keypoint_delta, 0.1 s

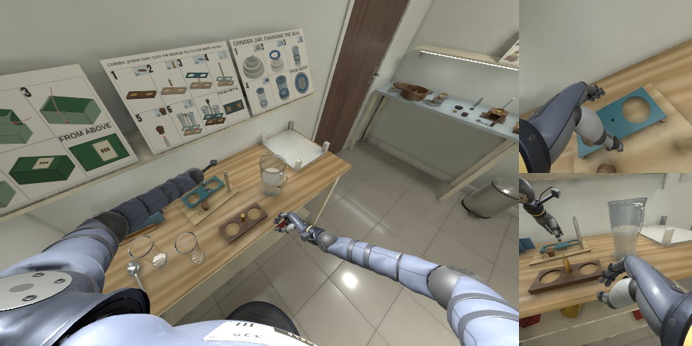R 81 723 343, -72 69 7, -11 -21 97, 14, tips 15 32 125, 23 61 126, 7 61 125, -10 40 66, -21 39 60. L -297 705 554, 12 98 13, 72 0 -69, 96, tips 15 12 123, 21 -105 124, 4 -106 125, -12 -107 122, -28 -104 102. Base. Head 11 48. Camera 779, 0 74 67, 100 0 0

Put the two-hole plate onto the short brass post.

R500500500500499504501501496t500500500i500500500m500500500r500500500l500500500 L500502500t500500501i500500501m500499499r500500500l500501500
